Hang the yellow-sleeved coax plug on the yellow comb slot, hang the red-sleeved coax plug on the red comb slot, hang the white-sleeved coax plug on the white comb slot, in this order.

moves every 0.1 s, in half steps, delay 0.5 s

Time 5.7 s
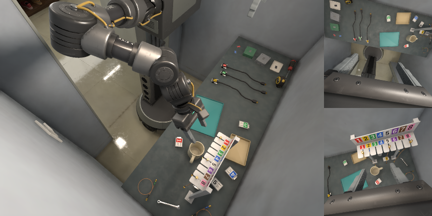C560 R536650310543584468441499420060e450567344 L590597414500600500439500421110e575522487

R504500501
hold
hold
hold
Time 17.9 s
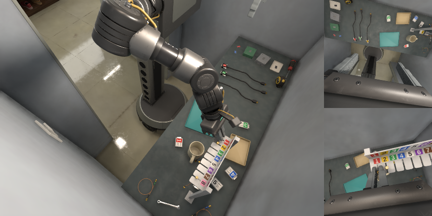C560 R556656308540587470441499419007e475564341 L590597414500600500439500421110e575522487

R500500500
hold
hold
R490498508
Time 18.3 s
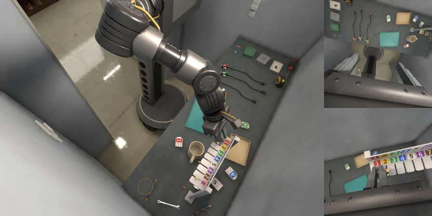C560 R557657307540587470441499419012e477565341 L590597414500600500439500421110e575522487

R480496515
R470494521
R464494520
R463496501500502500500
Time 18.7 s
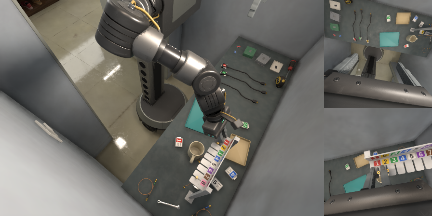C560 R557657307540587470441500419015e477565341 L590597414500600500439500421110e575522487

R462498478
R456500454502500500500
R450500436
R445500424
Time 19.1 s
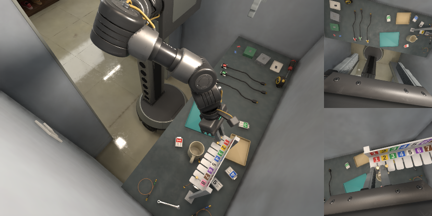C560 R554656309540587470441500419015e473564341 L590597414500600500439500421110e575522487

R442500421
R440498421
R441500423
R449500431
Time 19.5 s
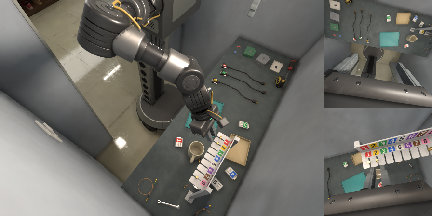C560 R546656306540587470440500420015e465566341 L590597415500600500439500421110e575522487

R458500444
R473498460
R482500475
hold
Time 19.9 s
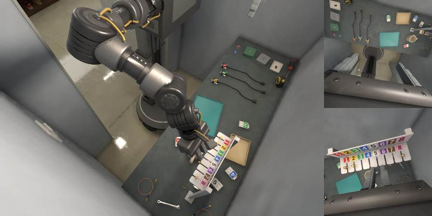C560 R534656290540587471441500419015e457570341 L590597414500600500439500421110e575522487

hold
R500498500
hold
hold
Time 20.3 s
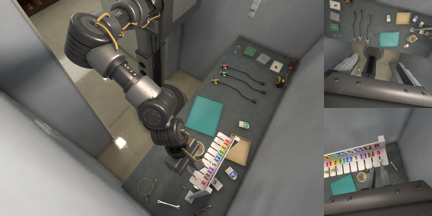C560 R525656278540587471441500420015e455573340 L590597414500600500439500421110e575522487

R508500494
R517502490
R525504484
R527504482
R525502484
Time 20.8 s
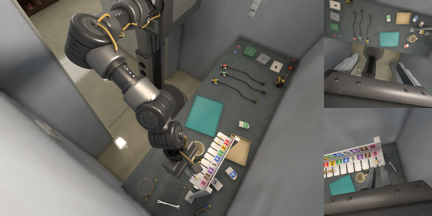C560 R524656276540587470441500420015e455573340 L590597414500600500439500421110e575522487

R518502488
hold
R502498500499500498500
hold
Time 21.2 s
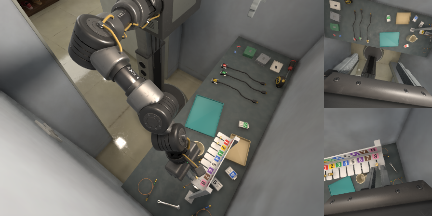C560 R527656274540587470440500420015e459574339 L589597414500600500439500421110e575522487

R500500502500500500485
R500500500
hold
hold
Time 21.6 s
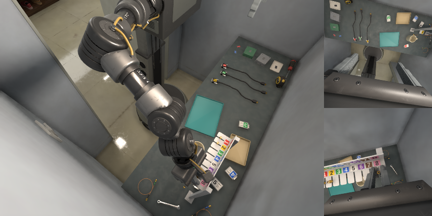C560 R531657271540587471440500420015e464574338 L590597414500600500439500421110e575522487

hold
hold
hold
hold
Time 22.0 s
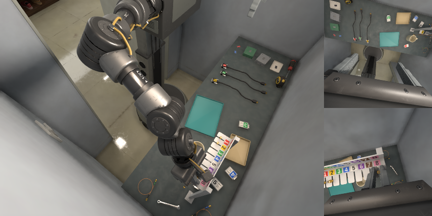C560 R531657272540587470440500420007e464574338 L590597414500600500439500421110e575522487

hold
R497498503
R492494508
R484494513
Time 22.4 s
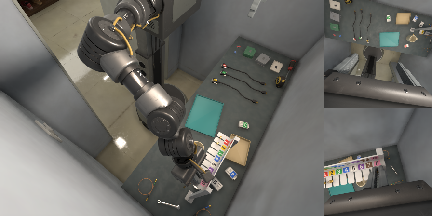C560 R531657272540587470440500420007e464574338 L590597414500600500439500421110e575522487

R477496517
R474500520
R477500525
R494500532
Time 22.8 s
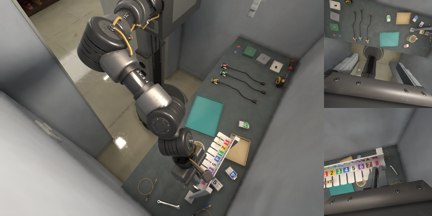C560 R531657272540587470440500420007e464574338 L590597414500600500439500421110e575522487

R513498536
R530500545
R541500550
R542500548
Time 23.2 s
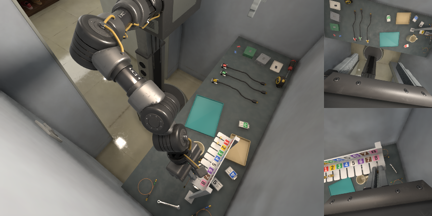C560 R527656275540587470440500420007e458574339 L590597414500600500439500421110e575522487

R535498540
R524498529
R514500518
R506500510
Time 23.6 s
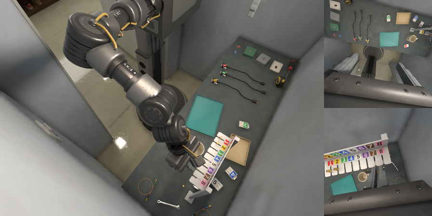C560 R528656282540587470440500420007e455573340 L589597414500600500439500421110e575522487

hold
hold
hold
hold
